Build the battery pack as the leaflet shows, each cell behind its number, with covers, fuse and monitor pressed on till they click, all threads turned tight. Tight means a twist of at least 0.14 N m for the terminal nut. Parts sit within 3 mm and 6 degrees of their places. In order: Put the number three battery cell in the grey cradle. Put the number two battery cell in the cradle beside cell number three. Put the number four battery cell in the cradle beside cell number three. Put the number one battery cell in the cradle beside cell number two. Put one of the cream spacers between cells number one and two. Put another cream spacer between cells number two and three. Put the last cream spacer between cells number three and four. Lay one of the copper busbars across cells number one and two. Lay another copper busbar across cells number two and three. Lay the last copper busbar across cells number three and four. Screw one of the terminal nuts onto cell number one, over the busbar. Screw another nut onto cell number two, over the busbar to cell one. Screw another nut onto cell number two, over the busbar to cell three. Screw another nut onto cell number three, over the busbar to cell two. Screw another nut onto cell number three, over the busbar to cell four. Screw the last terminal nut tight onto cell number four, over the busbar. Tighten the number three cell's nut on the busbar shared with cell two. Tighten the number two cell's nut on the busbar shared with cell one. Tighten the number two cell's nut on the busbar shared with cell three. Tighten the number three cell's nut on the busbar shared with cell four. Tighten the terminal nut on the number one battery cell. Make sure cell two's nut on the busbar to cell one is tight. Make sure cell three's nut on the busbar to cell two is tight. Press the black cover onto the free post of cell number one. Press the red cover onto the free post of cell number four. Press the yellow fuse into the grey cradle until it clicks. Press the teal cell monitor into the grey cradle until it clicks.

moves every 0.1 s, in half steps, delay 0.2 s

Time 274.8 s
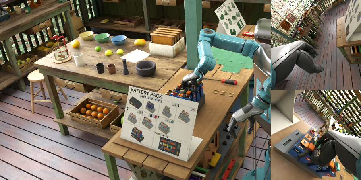C531 R548753650500600501417500555005t516533607i519561608m507544571e584696707 L578711499500600500599500513043t515482625i521424626m505424626e668689486

R512500539
R489500526i500496499e512494521
R470500494m500500501
R468500466i499500500m500500502
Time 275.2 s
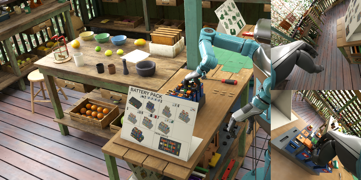C531 R552753655500600500417500555004t518534606i519561608m507544572e586697712 L578711499500600500599500513043t515482625i521424626m505424626e668689486

R488500461
R509500473
R528500507t502502499
R531498533
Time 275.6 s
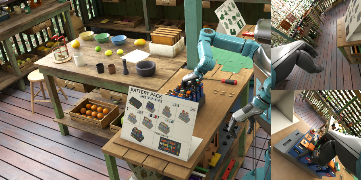C531 R548753650500600501417500555004t517533607i518561608m507544573e584696707 L578711499500600500599500513043t515482625i521424626m505424626e668690486

R512500539t500500499
R489500526t500499500i501496499
R470500492t499499500i500498499
R469502464
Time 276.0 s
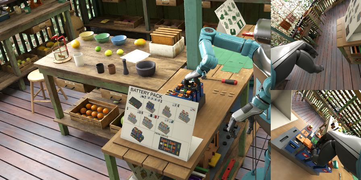C531 R552753655500600500417500555004t518534606i518561608m507544573e586696712 L578711499500600500599500513043t515482625i521424626m505424626e668690486

R488500461t501501500i500501500
R508500475i500501500
R528502507e506490510
R531500533t501501500e517494533
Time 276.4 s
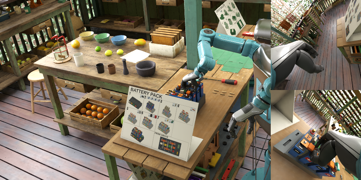C531 R548753650500600501417500555005t517533606i518561608m507544573e584697708 L578711499500600500599500513043t515482625i521424626m505424626e668690486

R510498538i500498500
R488500525
R470500492
R470502465m500500501
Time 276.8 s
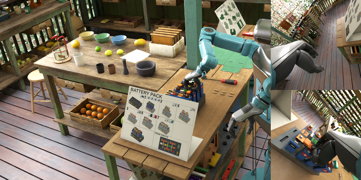C531 R552753655500600500417500555004t518534606i518561608m507544573e586696712 L578711499500600500599500513043t515482625i521424626m505424626e668690486

R489500459
R509500473
R528500507
R531498533
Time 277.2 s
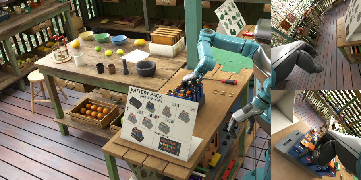C531 R548753650500600501417500555004t517533607i518560608m507544574e584696707 L578711499500600500599500513043t515482625i521424626m505424626e668690486

R512500539i500499500
R491502527i500497498
R471500495i500499499e496492489
R468500466e484494465
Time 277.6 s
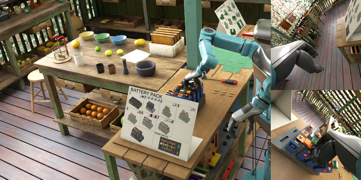C531 R552753655500600500417500555004t518534606i518561608m507544574e586697712 L578711499500600500599500513043t515482625i521424626m505424626e668690486

R489498459e483496462
R509500473e490500479
R526502506e505496509
R531500533
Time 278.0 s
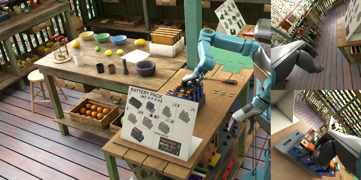C531 R548753650500600501417500555005t517533607i518561608m507544574e584696707 L578711499500600500599500513043t515482625i521424626m505424626e668689486

R512500539
R492500530
R484500514
R491500505
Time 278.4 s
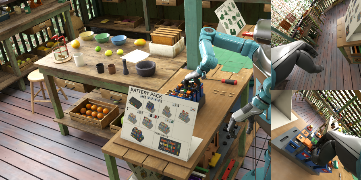C531 R552753655500600500417500555004t518533607i518561608m507544574e586696712 L578711499500600500599500513043t515482625i521424626m505424626e668690486

hold
hold
hold
R487500478
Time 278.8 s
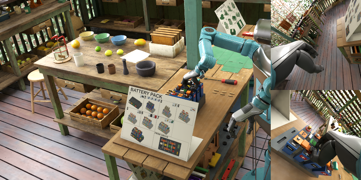C531 R550753656500600500417500555004t518533607i518561608m507544574e587696713 L578711499500600500599500513043t515482625i521424626m505424626e668690486

R476500459
R489500454
R507500472
R526502506
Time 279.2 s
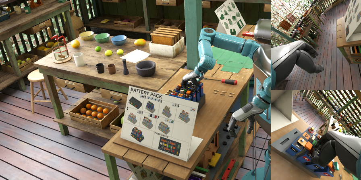C531 R548752652500600500417500555006t515531608i518561608m507544574e585696709 L579711499499600500599501513043t515482625i521424626m505424626e668690486

R531500533t501501499
R512500539i500499500
R491500527
R471500495
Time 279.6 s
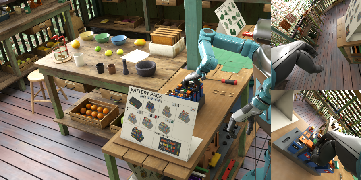C531 R552753653500600500417500555005t518534606i518563608m507544574e585696710 L578711499500600500599500513043t515482625i521424626m505424626e668690486

R468502466t500499501e483494462
R486500460t502501500
R508500470t505502500
R526502506t502502499
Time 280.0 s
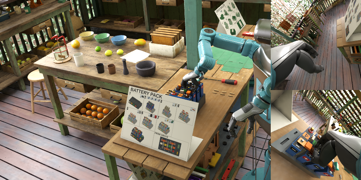C531 R548753652500600500416500555006t515531607i518561608m507544574e585697710 L579710499499600500599501513043t515482625i521424626m505424626e668690486

R531500533
R512500539
R489500526t499500500
R470500494
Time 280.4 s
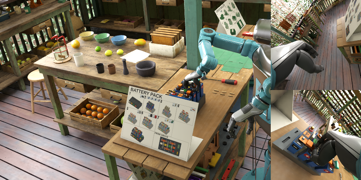C531 R552753653500600500417500555005t518534606i518563609m507544574e585696710 L578711499500600500599500513043t515482625i521424626m505424626e668690486

R468500466
R487500458
R509500473t505503499e491494478
R528502507t503502499e506492510
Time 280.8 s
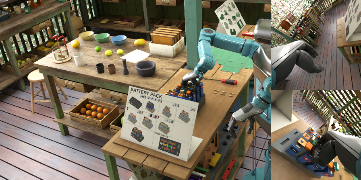C531 R548752651500600500416500555007t515531608i518561608m507544574e585697710 L578711499499600500599501513043t515482625i521424626m505424626e668690486

R531498533
R512500539t500500499
R489502526t499500500i500496498
R470500492i500498499
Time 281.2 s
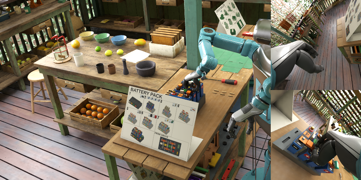C531 R552753653500600500417500555005t519534606i518563609m507544574e585696710 L578711499500600500599500513043t515482625i521424626m505424626e668690486

R469500464
R487500458
R508500470t506502499i500501500
R526502506
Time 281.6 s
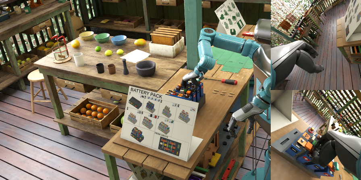C531 R548753651500600500416500555006t514531607i518560608m507544574e585697709 L578711499499600500599501513043t515482625i521424626m505424626e668690486

R531498533
R512500539t499500500i500499500
R490500529t499500500i500496499e513498524
R471500495e496492489
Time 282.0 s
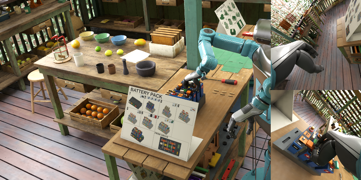C531 R552753653500600500417500555005t519533606i518563608m507544574e585697710 L578711499500600500599500513043t515482625i521424626m505424626e668690486

R469500464
R487500458
R509500473t505503498
R528502507t502502499
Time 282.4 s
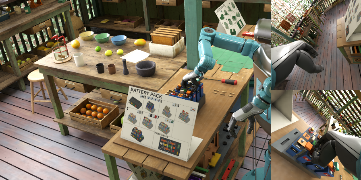C531 R548752651500600500416500555006t515531607i518560608m507544574e585696709 L578711499500600500599500513043t515482625i521424626m505424626e668690486

R531500533
R512500539
R491500527
R472500493
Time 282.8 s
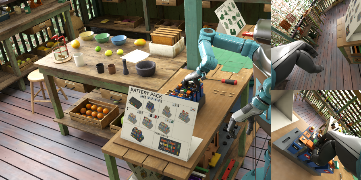C531 R552753653500600500417500555005t518534606i518562608m507544574e585696710 L578711499500600500599500513043t515482625i521424626m505424626e668690486

R469502464t499500500
R486500460t502501500
R507500472t505502499
R528502507
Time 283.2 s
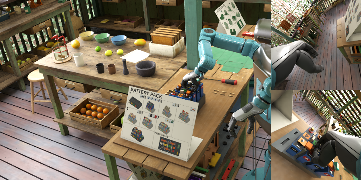C531 R548752651500600500416500555006t515532607i518560608m507544574e585697709 L579711499499600500599501513043t515482625i521424626m505424626e668690486

R531500531i500499500
R512500539e518498536
R492500530t499500500e513494520
R471500495i500499499
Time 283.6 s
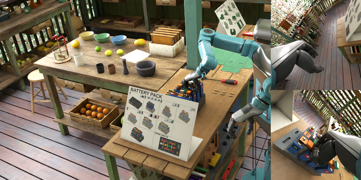C531 R552753653500600501417500555005t518533606i518562609m507544574e585697710 L578711499500600500599500513043t515482625i521424626m505424626e668690486

R469500464
R487502458t502502499
R507500472t506503498
R526502506
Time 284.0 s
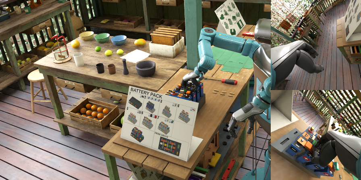C531 R548752652500600500416500555006t514531608i518560608m507544574e585696709 L579711499499600500599501513043t515482625i521424626m505424626e668689486

R533498532
R520492532
R505486518t500500501
R486484497
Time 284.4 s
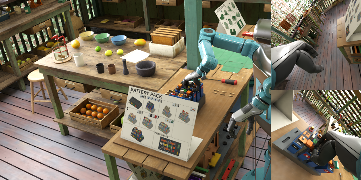C531 R552753653500600500417500555004t518534606i518562608m507544574e585696710 L578711499500600500599500513043t515482625i521424626m505424626e668690486

R481486484
R487492485
hold
R500500500
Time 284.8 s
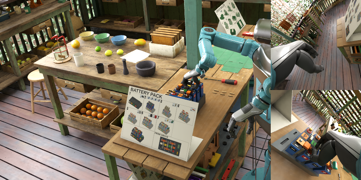C531 R550749653500600500417500555004t518534607i518561608m507544574e586695710 L578711499500600500599500513043t515482625i521424626m505424626e668690486

hold
hold
R499476502e506482501
R500452509500498500500e516462508
R503434535500488500500e538456541
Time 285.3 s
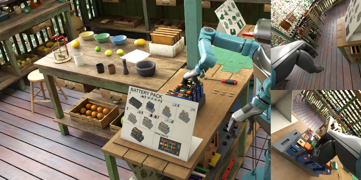C531 R550749652500600500417500555004t518534607i518561608m507544574e585695710 L578711499500600500599500513043t515482625i521424626m505424626e668689486

R507434566500478500500e557474575
R510456601500468500500e581504612
R511488622500462500500e596544626
R511520626500460500500
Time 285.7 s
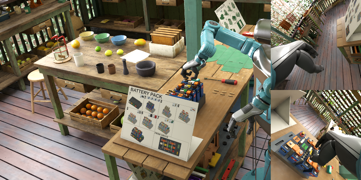C531 R551736662500600500411500546004t518534607i518561608m507544574e592688718 L578711499500600500599500513043t515482625i521424626m505424626e668690486

R511544622500460500500
R511572604500466500500
R507598584500472500500
R504616560500480500500
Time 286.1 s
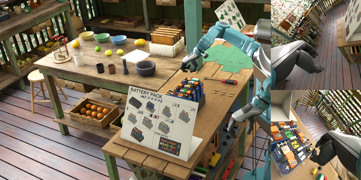C531 R553742687500600500402500519004t518534607i518561608m507544574e614700742 L578711499500600500599500513043t515482625i521424626m505424626e668690486

R504622542500486500500
R504622524500492500500
R502614514500496500500
R501590507
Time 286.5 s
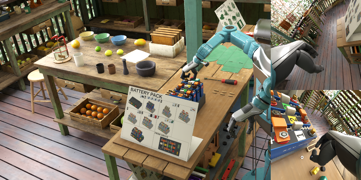C531 R554765698500600500400500506004t518534607i518561608m507544574e629712750 L578711499500600500599500513043t515482625i521424626m505424626e668690486

R502562501
R500532500
hold
hold
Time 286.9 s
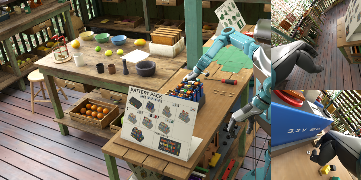C531 R554782700500600500400500505004t518534607i518561608m507544574e629715750 L578711499500600500599500513043t515482625i521424626m505424626e668690486

hold
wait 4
R501518498502498501500t499494500i499505500
R501534498
R503540499500498500500
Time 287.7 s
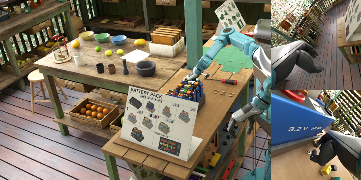C531 R554783700500600500400500505004t518534607i518561608m507544574e628715749 L578711499500600500599500513043t515482625i521424626m505424626e668690486

R502534501500498500500
R500528500e488498496
R500522500
R499514502
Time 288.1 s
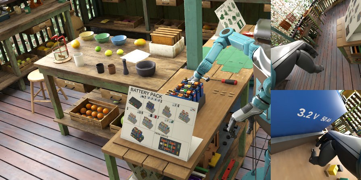C531 R554790699500600500400500503012t517528607i517565608m507544574e627716749 L578711499500600500599500513043t515482625i521424626m505424626e668690486

Ri500502501
R498508504
hold
Ri499503501
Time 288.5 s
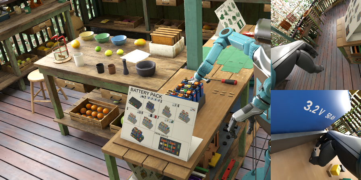C531 R554792699498600500400498503011t517528607i518565607m507544574e626716748 L578711499500600500599500513043t515482625i521424626m505424626e668690486

Rm499500500
R498506504500502496500
R499502506
R499500506
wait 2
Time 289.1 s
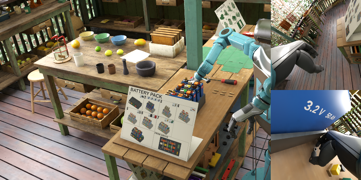C531 R555792699499600500400499503012t517528607i518566608m506544574e626716748 L578711499500600500599500513043t515482625i521424626m505424626e668690486

Rt500505500i500496500
Ri500495500
Ri500495500
Ri500495500
Rt500501500i501495500
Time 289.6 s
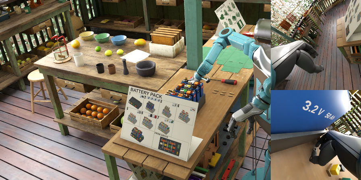C531 R554792699499600501400499503007t517531607i518563608m506544574e626716748 L578711499500600500599500513043t515482625i521424626m505424626e668690486

Rt500502500i501494500
Rt500503500i501494500
Rt500499499i500499499
Rt501502497i501497497m500500499
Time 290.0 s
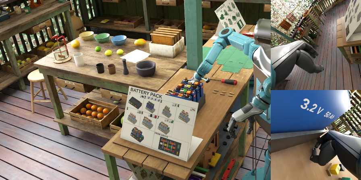C531 R554792700500600501400500503002t517533607i519558609m506543574e626716748 L578711499500600500599500513043t515482625i521424626m505424626e668690486

Rm501500497
Rt501504498i500497498
Ri500496498m500500497
Rt500504498i500495498m500500497
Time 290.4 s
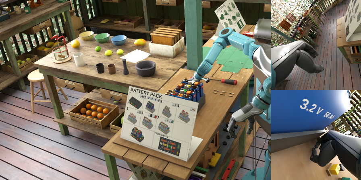C531 R554792700500600501400500504002t518533606i519557608m506544573e626716748 L578711499500600500599500513043t515482625i521424626m505424626e668690486

Rt500505498i501494498m500500497
Rm500500497
R500500500
R500494500t501506497m500500497
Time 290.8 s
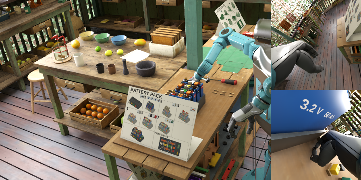C531 R554792700500600500400500503002t518534606i518557608m506544569e626716748 L578711499500600500599500513043t515482625i521424626m505424626e668690486

R500484500
R500462500m500500497
R501442498
R498414495500502500500
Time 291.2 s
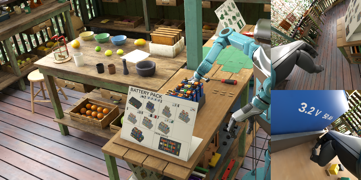C531 R554790700500600501400500504002t518534607i518557608m506544566e626716749 L578711499500600500599500513043t515482625i521424626m505424626e668690486

R497390492m500501499
R496376485500504500500
R495372478500506500500
R493374465501510498500
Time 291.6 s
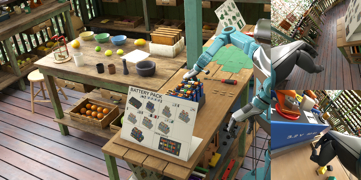C531 R554773699499600500400499504002t518534607i518557608m506544564e630713750 L578711499500600500599500513043t515482625i521424626m505424626e668690486

R491380451501512498500e441450475 Le500502500
R486396428500518500500e420436458
R481414408500524500500e402426436
R477448388500530500500e391428414
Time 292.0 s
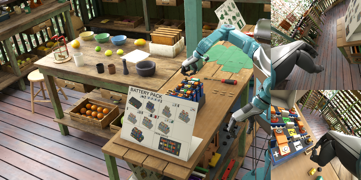C531 R553748692500600500401500511002t518534606i518557608m506545563e623707747 L578711499500600500599500513043t515482625i521424626m505424626e668690486

R475478378500532500500
R474502373500534500500
R474516373500534500500
R477528379500532500500e420484364
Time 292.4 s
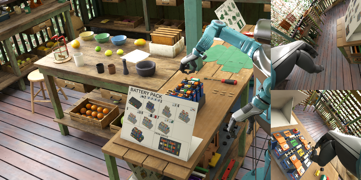C531 R549736671500600501405500530002t518534606i518557608m506545563e602693731 L578711499500600500599500513043t515482625i521424626m505424626e668690486

R479536394499526502500e441494379
R486540428499518502500
R495540462499510502500
R497528487
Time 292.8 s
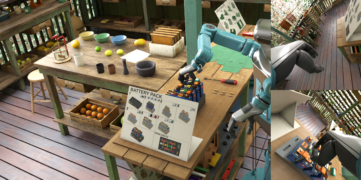C531 R544740646500600501414500551002t518534606i518557608m506545563e585689704 L578711499500600500599500513043t515482625i521424626m505424626e668690486

hold
hold
hold
R501498503490494502500
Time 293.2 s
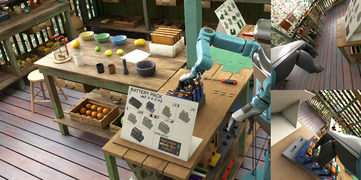C531 R543746641500600501416499555002t518534606i518557608m506545563e582691698 L578711499500600500599500513043t515482625i521424626m505424626e668690486

R501500507484492505500
R501512507487494505500
R501524503
R500526500
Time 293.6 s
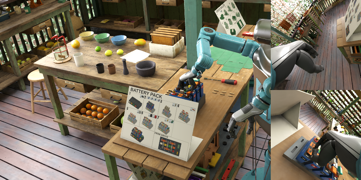C531 R543746642498600495415501552002t518534606i518557608m506545563e583692702 L578711499500600500599500513043t515482625i521424626m505424626e668690486

R498518499
hold
hold
hold
